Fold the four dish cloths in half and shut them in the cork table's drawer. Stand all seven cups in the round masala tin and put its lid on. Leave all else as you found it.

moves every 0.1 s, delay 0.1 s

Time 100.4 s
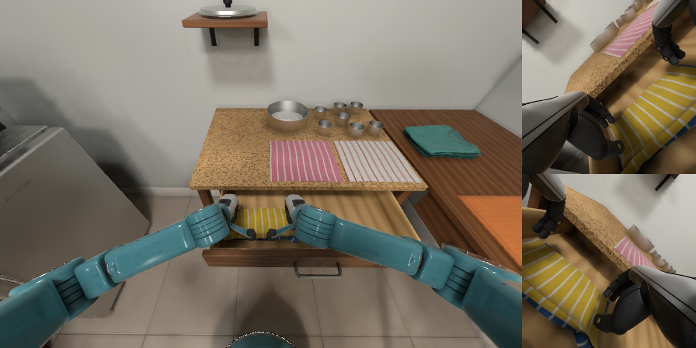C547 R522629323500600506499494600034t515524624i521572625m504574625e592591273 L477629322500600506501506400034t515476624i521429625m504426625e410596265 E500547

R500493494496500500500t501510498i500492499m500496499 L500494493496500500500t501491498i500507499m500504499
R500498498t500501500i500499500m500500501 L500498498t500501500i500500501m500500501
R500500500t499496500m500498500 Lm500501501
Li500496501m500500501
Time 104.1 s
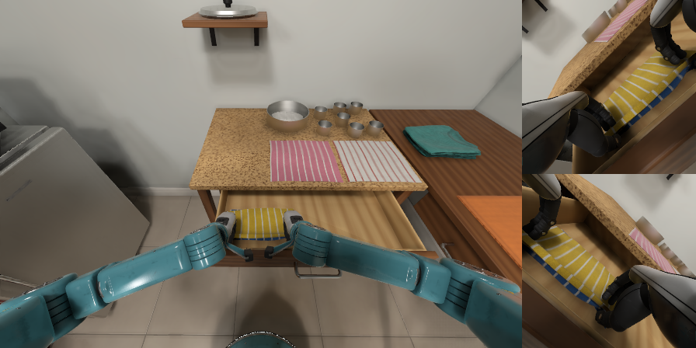C547 R521639315500600502499498600022t515529624i521566625m504567625e592594268 L475639312500600502501502400015t516466623i521438624m504435625e408598259 E500547

Rt500503499i500498499 Lt503477490i499516494m500509497
Rt501514496i500491497m500494498 Lt502485494i499511496
Rt500501500i500498500m500497500 Lt501489495i500509497m500503499
Rt500506498i500496499m500498499 Lt501492497i500508498m500502500
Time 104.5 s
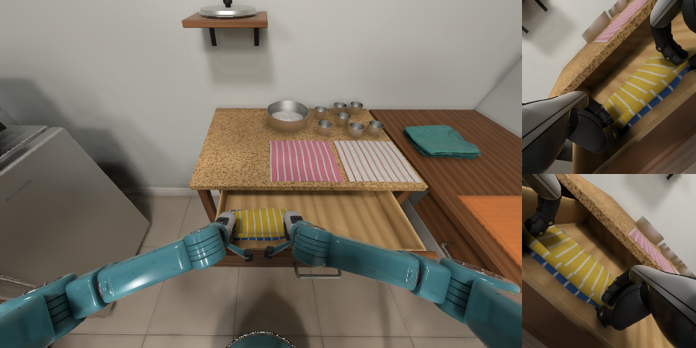C547 R521639315500600502499498600007t516538622i521559624m504562624e592594268 L475639312500600502501502400001t516458621i520443623m504441623e408598259 E500547

Rt499494502i500504502m500500501 Lt500496499i500506499m500501501
Rt500500501i500501500 Lt500499500i500503500m500500501
Rt501506499i500496499m500498500 Lt500500501i500502500
Rt500499501i500498500m500497500 Lt500499500m500501500
Rt500503499i500497500m500498499
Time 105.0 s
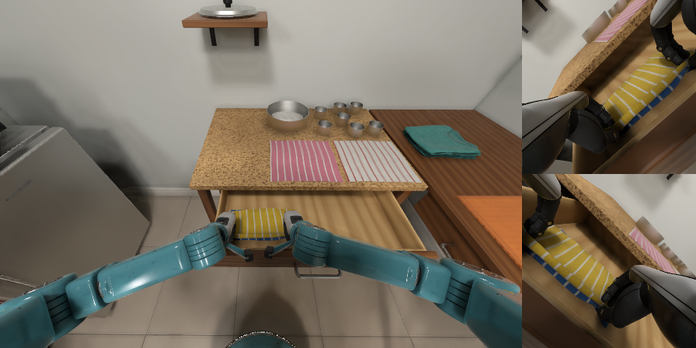C547 R521639315500600502499498600006t516538623i521558624m504561625e592594268 L475639312500600502501502400002t516460622i521444624m504441624e408598259 E500547

Rt499495502i500503502m500499501 Lt500499500
Rt500501500i500501500m500499500 Lt500500501i500501500
Rt500506499i500497499m500498500 Lt500501500
Rt500498500i500499500m500499500 Lt500501500
Rt500498500i500502500 Lt500497499i500503499m500501500
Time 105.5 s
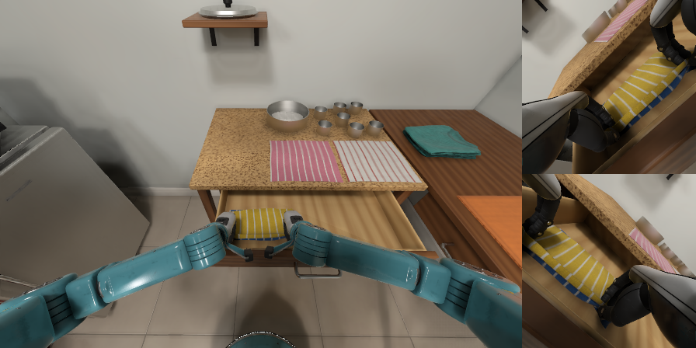C547 R521639315500600502499498600003t516539623i521557624m504558625e592594268 L475639312500600502501502400003t516461623i521444624m504442624e408598259 E500547

Rt500504498i500498499m500498499 Lt501491497i500506498m500503499
Rt501515495i499492497m500495498 Lt501486495i499509497m500505499
Rt502522492i499486495m500493497
Rt502519492m500494497
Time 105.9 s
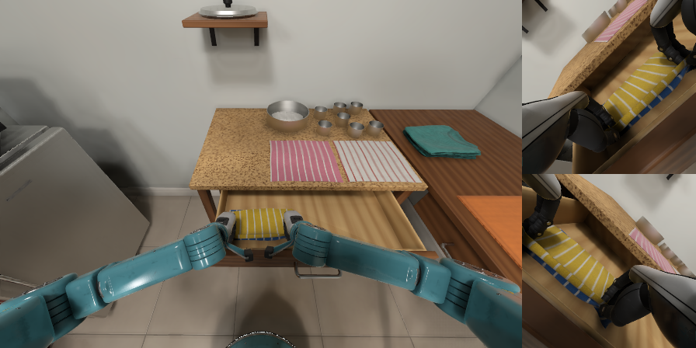C547 R521639315500600502499498600000t515542622i521556624m504557624e592594268 L475639312500600502501502400000t516460623i521445625m504444624e408598259 E500547

Rt502517492 Lt501489496i500508497
Rt503524488i499484493m501491496 Lt502480492i500513494m501505497
Rt504525487i499483492m501490496 Lt503473487i499519491m501508496
Rt504526487i499482492 Lt503472486
Lm500509496
Rm500489495 Lt503472486i497520491
Rt504527487i499482492
Lt503471485
Rt504527486 Li496521490m501508496
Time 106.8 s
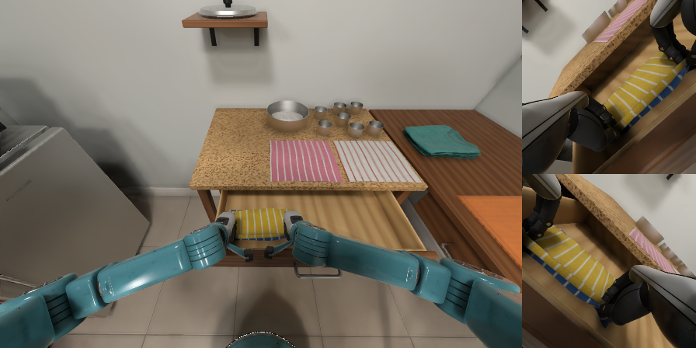C547 R521639315500600502499498600000t515542622i519556624m504557625e592594268 L475639312500600502501502400000t517459623i524445625m504447623e408598259 E500547

Ri503481492m501489495
Rt506527486
hold
Rt505528486
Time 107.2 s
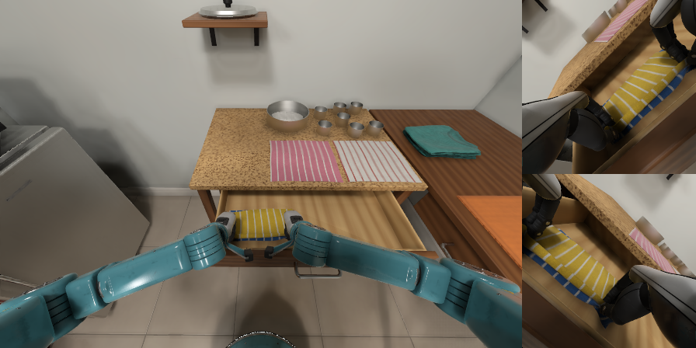C547 R521639315500600502499498600000t514542623i517556624m504556625e592594268 L476639312500600502501502400000t515457622i520445625m504449622e408598259 E500547

Ri503481491
hold
Ri502480491
Rm501488494
hold
